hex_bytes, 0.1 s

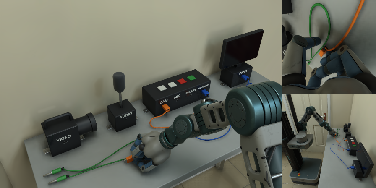R -30 774 646, -61 77 18, 14 32 -94, 24, tips 0 -42 160, -15 0 129, 0 2 150, 22 0 96. Base. Camera 785, -1 60 80, 100 2 0

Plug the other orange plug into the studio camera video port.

7F88088007A47C7771D748008008008008008008007E67F7800800800800800800
